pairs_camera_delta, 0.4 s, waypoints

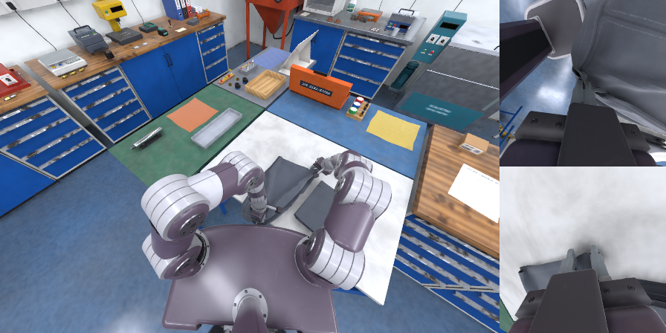R 394 15 1004, -11 17 98, 76 66 -3, 30. L 61 260 831, 14 66 74, 48 -70 54, 3. Base. Camera 1691, 0 -55 -84

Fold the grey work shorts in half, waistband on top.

R: position x=+8 y=-5 z=+7 rotation rx=+0.3 ry=+0.2 rz=-0.2 grip=+1 | L: position x=+4 y=+4 z=+1 rotation rx=-0.1 ry=+0.0 rz=+0.1 grip=-3 | base forward=+0 left=+0 turn_left=+0.0
